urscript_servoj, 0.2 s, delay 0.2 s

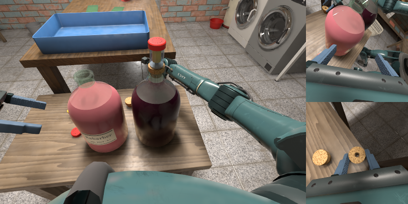R joints 56 18 -49 41 -103 51 -52, 681 -153 638, 41 49 -77, 80 -60 5, 45. L joints 33 49 -18 108 -72 88 -30, 414 176 862, -4 -80 -59, -94 -18 30, 110. Torso joints 237. Base. Camera 104 -25 1164, 64 -21 -74, -32 -95 0
servoj([0.9705, 0.3151, -0.8614, 0.7106, -1.7932, 0.8981, -0.9141]) # right
rq_move(151) # right
servoj([0.5785, 0.8584, -0.3130, 1.8919, -1.2633, 1.5375, -0.5186]) # left
rq_move(0) # left
set_torso([0.237])
set_base([0.000, 0.000, 0.0000])

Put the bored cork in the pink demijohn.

servoj([0.9656, 0.3293, -0.8633, 0.7367, -1.7958, 0.9028, -0.8995]) # right
rq_move(174) # right
set_base([0.000, 0.000, 0.0001])
